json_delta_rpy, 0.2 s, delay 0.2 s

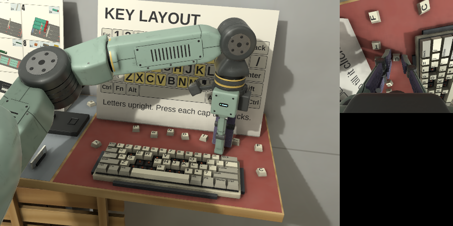R 546 -479 24, 0 0 -100, -93 38 0, 24. Camera -89 -306 474, 86 -7 -50, -6 -100 4

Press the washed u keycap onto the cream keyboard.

{"arm": {"grip": 0.00}}
